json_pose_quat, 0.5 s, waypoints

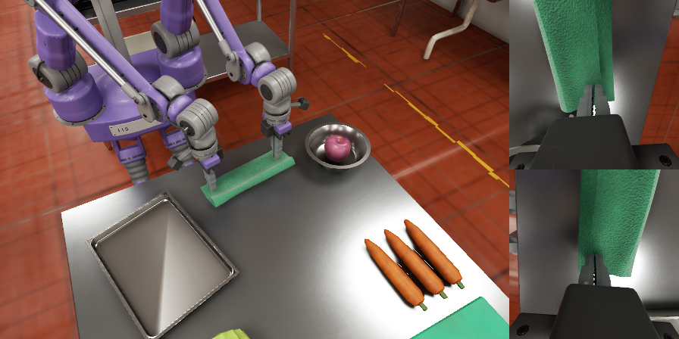R 416 91 816, 1 0 -100, 99 14 1, 1. L 395 299 816, 0 0 -100, -99 -12 0, 2. Camera 1007 -34 1576, -59 25 -77, 43 90 -4
{"right": {"position": [0.416, 0.091, 0.816], "rotation": [0.001, 0.656, 0.755, 0.003], "gripper": 0.001}, "left": {"position": [0.395, 0.299, 0.816], "rotation": [0.001, -0.747, 0.665, 0.000], "gripper": 0.002}}

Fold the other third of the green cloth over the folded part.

{"right": {"position": [0.415, 0.088, 0.816], "rotation": [-0.002, 0.645, 0.765, 0.000], "gripper": 0.006}, "left": {"position": [0.393, 0.300, 0.815], "rotation": [0.001, -0.747, 0.664, 0.001], "gripper": 0.006}}
